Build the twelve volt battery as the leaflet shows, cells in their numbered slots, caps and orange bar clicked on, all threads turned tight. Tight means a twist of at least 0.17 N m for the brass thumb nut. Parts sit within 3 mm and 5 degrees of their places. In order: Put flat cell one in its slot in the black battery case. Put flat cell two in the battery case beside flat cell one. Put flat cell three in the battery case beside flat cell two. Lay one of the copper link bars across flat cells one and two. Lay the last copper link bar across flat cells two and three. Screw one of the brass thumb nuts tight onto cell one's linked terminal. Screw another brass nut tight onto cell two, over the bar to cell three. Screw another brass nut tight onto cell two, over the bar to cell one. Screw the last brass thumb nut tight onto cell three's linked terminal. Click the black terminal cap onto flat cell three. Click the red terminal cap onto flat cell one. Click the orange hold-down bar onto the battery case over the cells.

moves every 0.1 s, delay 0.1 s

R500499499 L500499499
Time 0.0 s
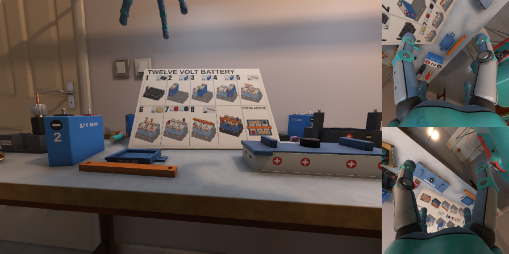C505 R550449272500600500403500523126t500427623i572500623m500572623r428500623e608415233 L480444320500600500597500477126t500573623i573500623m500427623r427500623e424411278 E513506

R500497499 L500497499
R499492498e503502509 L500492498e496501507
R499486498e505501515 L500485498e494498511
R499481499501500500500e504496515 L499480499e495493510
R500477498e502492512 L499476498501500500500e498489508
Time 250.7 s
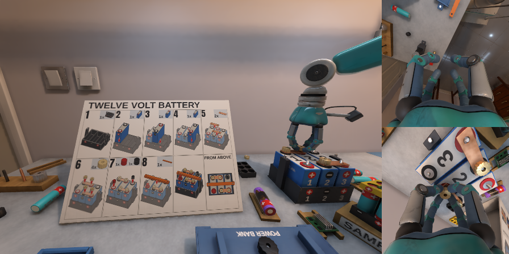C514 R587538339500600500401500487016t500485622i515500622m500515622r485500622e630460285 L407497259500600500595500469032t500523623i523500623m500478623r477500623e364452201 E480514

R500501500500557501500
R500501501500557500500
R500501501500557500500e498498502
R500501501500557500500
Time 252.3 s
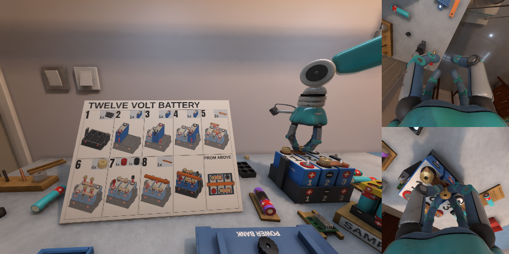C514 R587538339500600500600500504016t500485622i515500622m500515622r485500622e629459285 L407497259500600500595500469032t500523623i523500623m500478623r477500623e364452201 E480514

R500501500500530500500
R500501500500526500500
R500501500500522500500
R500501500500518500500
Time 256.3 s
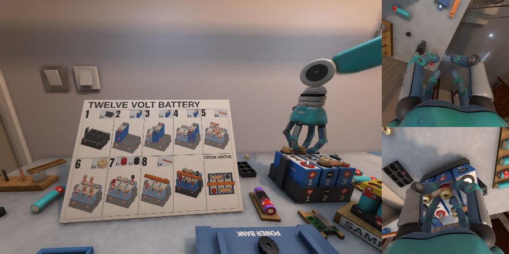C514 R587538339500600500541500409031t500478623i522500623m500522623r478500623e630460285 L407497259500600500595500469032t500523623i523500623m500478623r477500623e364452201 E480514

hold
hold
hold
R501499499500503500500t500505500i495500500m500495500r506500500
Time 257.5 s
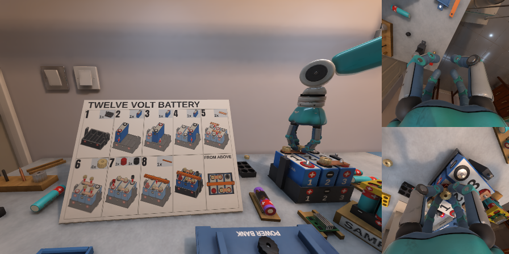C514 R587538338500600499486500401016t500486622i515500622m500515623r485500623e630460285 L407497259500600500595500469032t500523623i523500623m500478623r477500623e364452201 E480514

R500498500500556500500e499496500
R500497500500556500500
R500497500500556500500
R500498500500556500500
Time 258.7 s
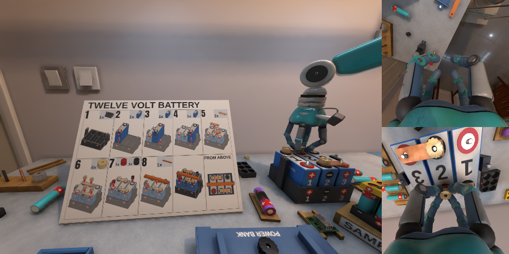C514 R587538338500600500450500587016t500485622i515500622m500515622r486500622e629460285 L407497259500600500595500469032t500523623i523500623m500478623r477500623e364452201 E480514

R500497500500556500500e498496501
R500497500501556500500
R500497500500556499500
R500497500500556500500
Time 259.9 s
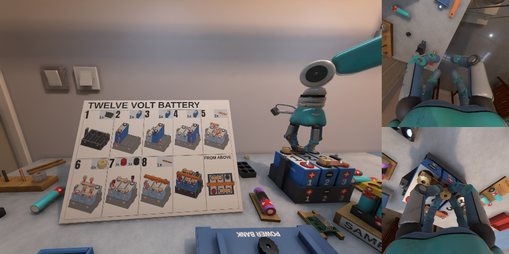C514 R587538339500600500598500482016t500485622i515500622m500515622r485500622e629458285 L407497259500600500595500469032t500523623i523500623m500478623r477500623e364452201 E480514

R500497499500525500500
R500497499500521500500
R500497499500517500500
R500497500500510500500
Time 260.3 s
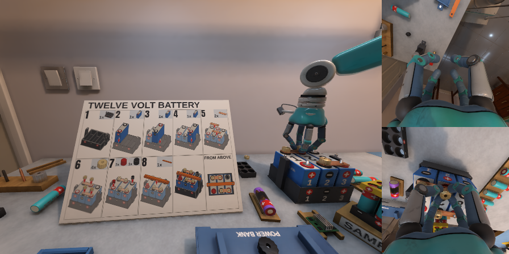C514 R587538338500600500586500450016t500485622i515500622m500515622r485500622e629459285 L407497259500600500595500469032t500523623i523500623m500478623r477500623e364452201 E480514

hold
Rt500510495i483499490m500483491r518499490
Ri483499490r518499490
Ri483499490r518499490
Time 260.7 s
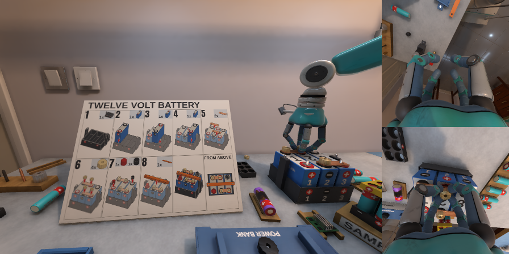C514 R587538339500600500583500445016t500485622i515500622m500515622r485500622e629459285 L407497259500600500595500469032t500523623i523500623m500478623r477500623e364452201 E480514

Ri483499490r518499490
R500497499500499500500t500505498i491499496m500491496r509499496
R500496499500496500500t500500499i499500500m500499500r501500500
R500496499500492500500t500499500i501500500m500501500r499500500
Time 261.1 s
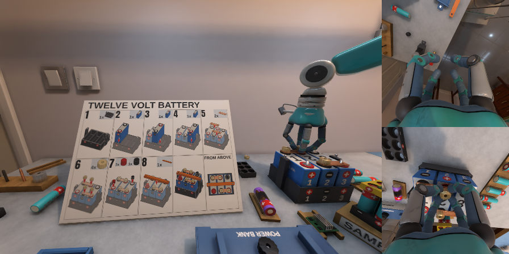C514 R587538339500600500584500445017t500485622i515500622m500515623r485500623e629459285 L407497259500600500595500469032t500523623i523500623m500478623r477500623e364452201 E480514

R500496499500487500500t500497500i502500500m500502500r498500500
R500497499500478500500t500496500i503500499m500503499r497500499
R500499499500468500500
R500500499500458500500t500499500i502500500
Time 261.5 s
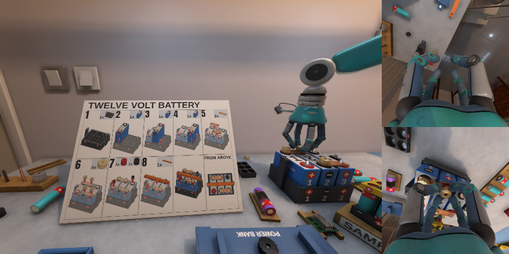C514 R587537339500600500595500469024t500481622i518500622m500519623r482500623e629459285 L407498259500600500595500469032t500523623i523500623m500478623r477500623e364452201 E480514

R500499499500448500500t500499500i502500500m500502500r497500500
R500499499500442501500t500498501i502500501e499498500
R501499499500440500500i502500501m500502501
R501498500500440500500i502500501r498500501
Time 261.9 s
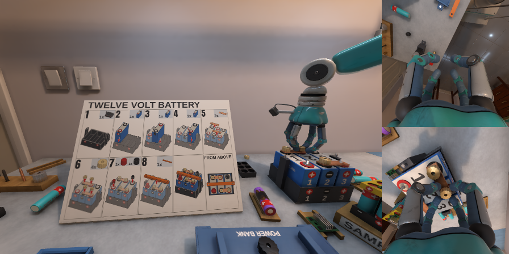C514 R587537338500600500590500544028t500479623i520500623m500521623r479500623e629458285 L407497259500600500595500469032t500523623i523500623m500478623r477500623e364452201 E480514

R501499499500439500500t500499500
R500499499500440500500
R500499499500440500500
R500498500500439500500
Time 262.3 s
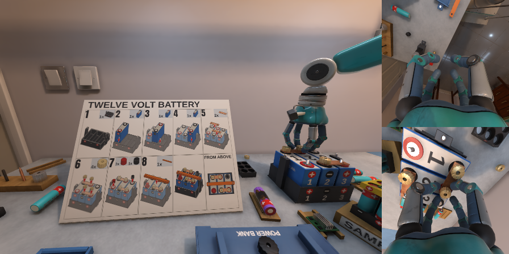C514 R587537338500600500533500594030t500478623i522500623m500522623r478500623e629459284 L407497259500600500595500469032t500523623i523500623m500478623r477500623e364452201 E480514

R500499500500439500500e498498502
R500499499500439500500
R500498499500440500500
R501499499500440500500
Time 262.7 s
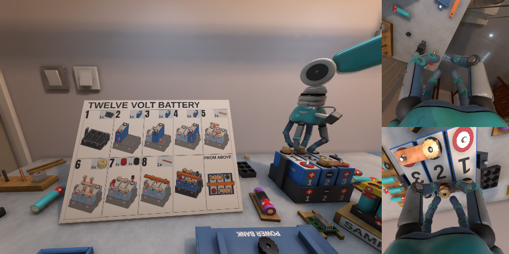C514 R587537339500600500447500585030t500478623i522500623m500522623r478500623e629459285 L407497259500600500595500469032t500523623i523500623m500478623r477500623e364452201 E480514

R500499500500440500500
R500499500500440500500
R500498499500439500500
R500498499500439500500
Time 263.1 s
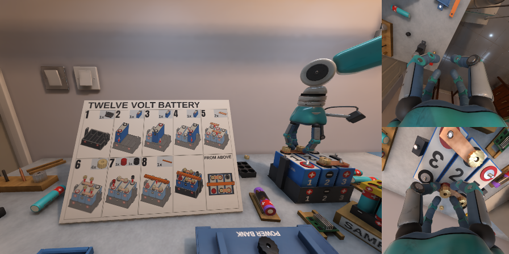C514 R587537339500600500400500501030t500478623i522500623m500522623r478500623e630460284 L407497259500600500595500469032t500523623i523500623m500478623r477500623e364452201 E480514

R500499499500439500500e499499501
R500499500500439500500
R500498500500440500500
R501499499500440500500
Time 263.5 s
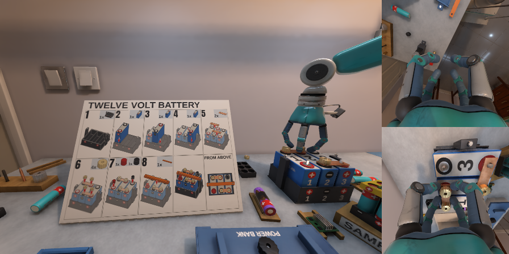C514 R587537339500600500436500423030t500478623i522500623m500522623r478500623e630460284 L407497259500600500595500469032t500523623i523500623m500478623r477500623e364452201 E480514

R501499499500440500500
R500499499500444500500e499497500
R500499499500451500500
R500498500500460500500
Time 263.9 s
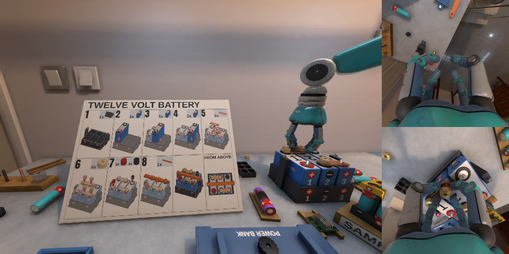C514 R587537338500600500515500401030t500478623i522500623m500522623r478500623e630460284 L407497259500600500595500469032t500523623i523500623m500478623r477500623e364452201 E480514

R501499499500469500500
R500499499500480500500
R500498499500490500500
hold
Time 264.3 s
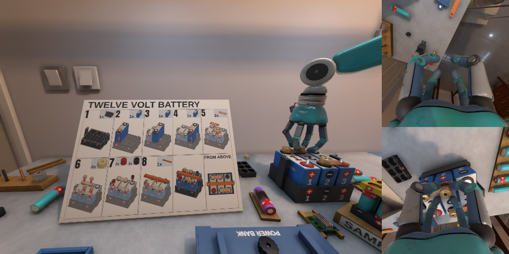C514 R587537338500600500551500414030t500478623i522500623m500522623r478500623e630460284 L407497259500600500595500469032t500523623i523500623m500478623r477500623e364452201 E480514

hold
R500499500
R500499500500502500500t500504500i495500500m500494500r506500500
R500499499500505500500
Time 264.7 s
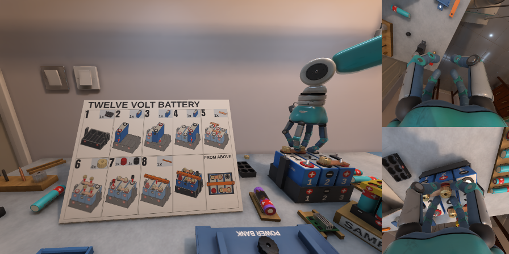C514 R587537339500600500553500415030t500478623i522500623m500522623r478500623e630460285 L407497259500600500595500469032t500523623i523500623m500478623r477500623e364452201 E480514

R500499499500509500500t500504501i494500500m500494500r506500500
R500499499500513500500t500504500i495500499m500495499r505500499
R500500500500521500500t500502500i498500499m500498499r502500499
R500500500500532500500t500503498i493500497m500493497r507500497
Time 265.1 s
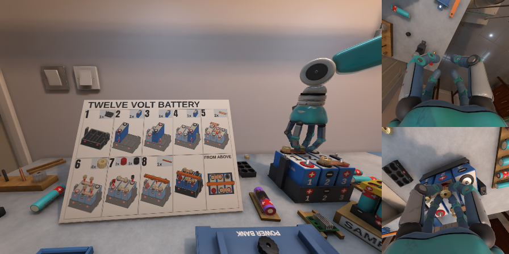C514 R587537338500600500539500408020t500483623i517500624m500516624r484500623e630460285 L407497259500600500595500469032t500523623i523500623m500478623r477500623e364452201 E480514

R500499499501542500500t500507496i487500494m500487493r512500494
R500499499501549500500t500508496i486500493m500485492r514500493
R500499500500554500500i486500493m500486493
R500498500500556500500
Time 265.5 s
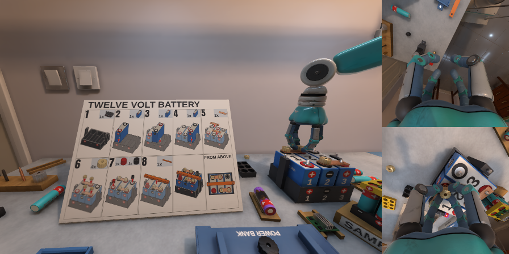C514 R587538338500600500476500403017t500484622i516500623m500515623r485500623e630460284 L407497259500600500595500469032t500523623i523500623m500478623r477500623e364452201 E480514

R500498499500556500500e499498501
R500499499500556500500
R500498499500556500500
R500498499500556500500
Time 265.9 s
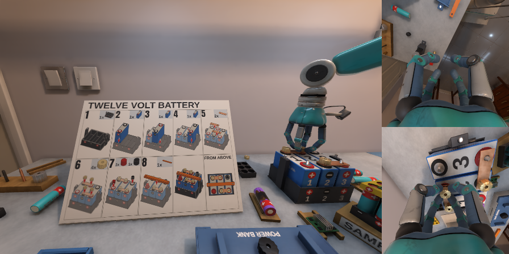C514 R587538338500600500412500452017t500484622i516500623m500515623r485500623e630460285 L407498259500600500595500469032t500523623i523500623m500478623r477500623e364452201 E480514

R500499499500556500500e499497500
R500498499500556500500
R500498499500556500500
R500498499500556500500
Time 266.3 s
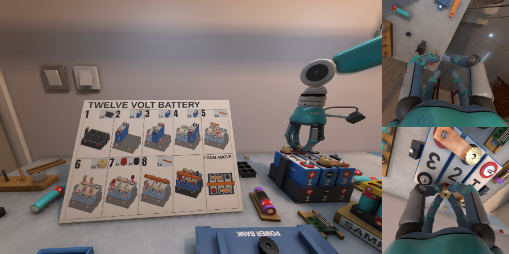C514 R587538339500600500405500532017t500484622i516500623m500515623r485500623e629459284 L407497259500600500595500469032t500523623i523500623m500478623r477500623e364452201 E480514

R500498499500556500500
R500498499500556500500
R500498499500556500500t500508496i486500493m500486493r514500493
R500498499500556500500t500507496i487500493m500487493r513500493e498496501
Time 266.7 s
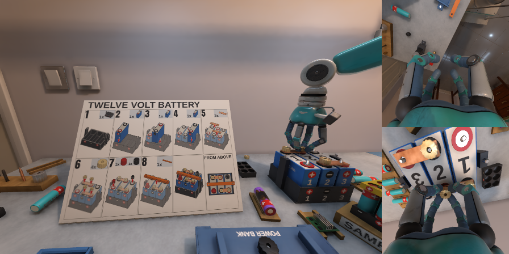C514 R587538339500600500459500591017t500484622i516500623m500515623r485500623e630460284 L407497259500600500595500469032t500523623i523500623m500478623r477500623e364452201 E480514

R499498499500556500500
R499498499500556500500
R500498499500556500500i486500493m500486493r514500493
R500498499500556500500t500509496i484500492m500484492r516500492
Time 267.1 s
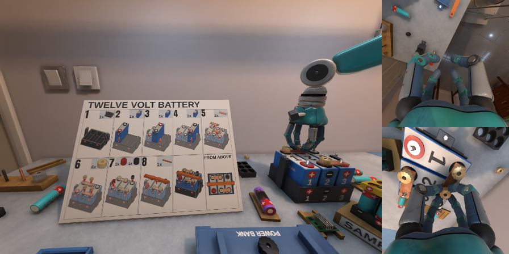C514 R587538338500600500529500596017t500484622i515500623m500515623r485500623e629459285 L407497259500600500595500469032t500523623i523500623m500478623r477500623e364452201 E480514

R500498499500556500500t500507496i486500493m500486493r514500492
R500498499500556500500t500507497i487500494m500487494r513500494
R500498500500553500500
R500498500500547500500e498496501
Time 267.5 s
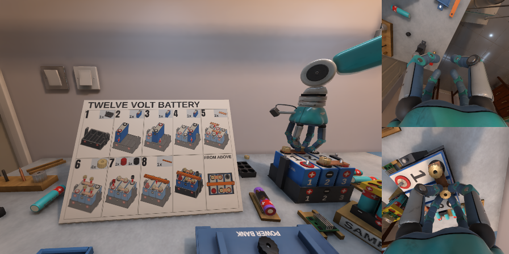C514 R587538338500600500594500534017t500484622i516500623m500515623r485500623e629459284 L407497259500600500595500469032t500523623i523500623m500478623r477500623e364452201 E480514

R500498500500540500500
R500498500500536499500
R500498500500532500500
R500498500500528500500
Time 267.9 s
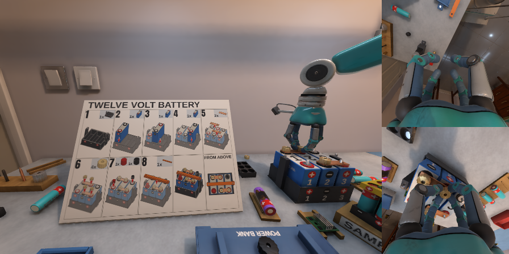C514 R587538338500600500599500483017t500484622i515500623m500515623r485500623e629458285 L407497259500600500595500469032t500523623i523500623m500478623r477500623e364452201 E480514

R500498500500523500500
R500498500500519500500
R500498500501513500500t500507496i486500493m500486493r515500492
R500498500501506500500t500509495i484500491m500484491r517500490
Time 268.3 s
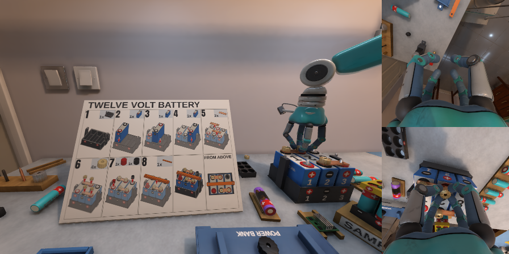C514 R587538338500600500585500447017t500485622i515500623m500515623r485500623e629458285 L407497259500600500595500469032t500523623i523500623m500478623r477500623e364452201 E480514

Rt500510495i483500490m500482490r518500489
R500498500500500500500i482500490m500481490r519500489
Rt500510495
R500498500500498500500t500505497i490500495m500490495r510500495
R500498500500496500500t500500499i499500500m500501500r500500501
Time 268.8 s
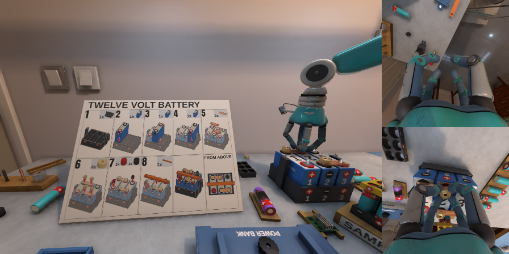C514 R587538338500600500583500445017t500485622i515500623m500515623r485500622e629458285 L407497259500600500595500469032t500523623i523500623m500478623r477500623e364452201 E480514

R500498500500491500500t500498500i501500500m500502500r499500500
R500498500500486500500t500497500i503500500m500502500r498500500
R500498499500478500500t500496500i504500499m500503499r497500499
R501499499500469500500t500498500r497500499
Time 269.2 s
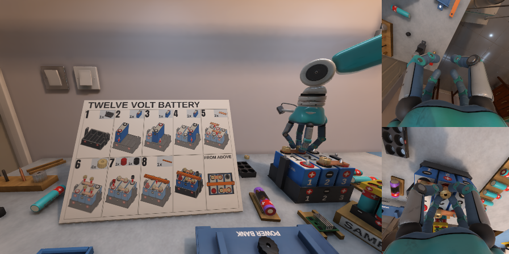C514 R587538339500600500590500455022t500483622i517500623m500518623r483500623e629458285 L407497259500600500595500469032t500523623i523500623m500478623r477500623e364452201 E480514

R501499499500458500500t500499500
R500499499500448500500t500499500i502500500m500503500r497500500
R500499499500442500500t500498501i502500501
R500499499500440500500m500502501e499499501
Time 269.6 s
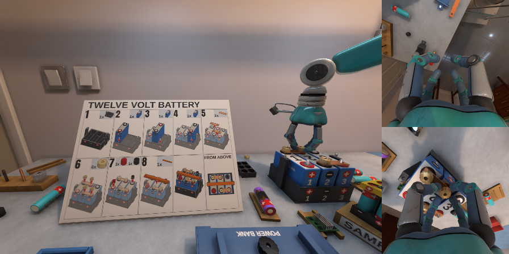C514 R587538339500600500599500513026t500480622i520500622m500520622r480500622e629459285 L407497259500600500595500469032t500523623i523500623m500478623r477500623e364452201 E480514

R500499499500440500500
R500498500500440501500t500499500r499500500
R501499499500440500500t500499500
R501498500500440500500
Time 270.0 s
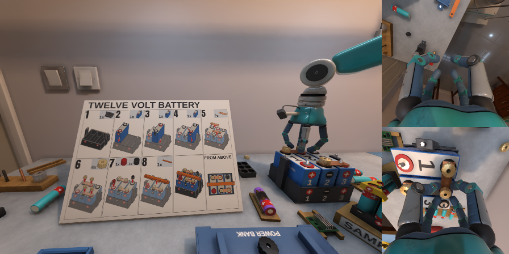C514 R587538339500600500552500585030t500478623i522500623m500522623r479500623e629459285 L407497259500600500595500469032t500523623i523500623m500478623r477500623e364452201 E480514

R500499499500439500500e499499501
R499499499500440500500
R500498499500440500500
R500499499500439500500
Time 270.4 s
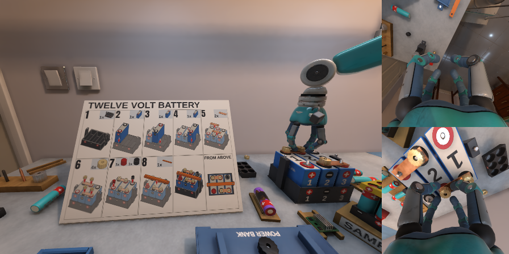C514 R587538339500600500467500594031t500478623i522500623m500522623r478500623e629459285 L407497259500600500595500469032t500523623i523500623m500478623r477500623e364452201 E480514

R500499500500440500500
R500499500500440500500
R501499500500440500500e499500501
R501499499500439500500
